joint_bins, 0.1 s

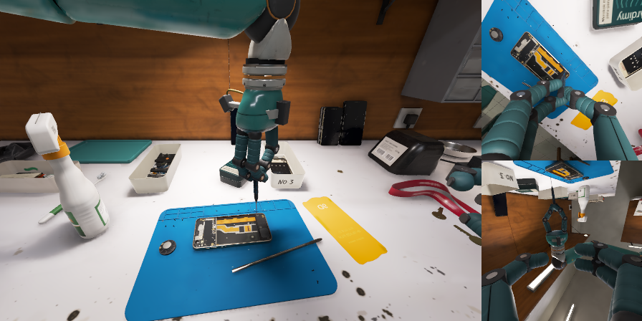R joints -15 49 3 120 -40 44 -5, 338 -223 932, 50 87 0, -87 50 -1, 33, tips 0 -26 130, 12 25 131, -12 24 131. L joints 91 24 -75 80 -98 86 32, 472 -35 871, 1 0 -100, 74 -67 0, 0, tips 0 9 145, 12 -7 147, -12 3 143. Torso joints 470. Base. Head -1 29. Camera 199 -1 1047, 88 -1 -48, -1 -100 0

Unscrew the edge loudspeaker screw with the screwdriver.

128 128 128 128 128 128 128 68 128 128 128 128 128 128 128 128 128 129 129 126 128 129 126 84 0 128 128 128 128 128 128 128 128 128 128 128 128 128 128 128
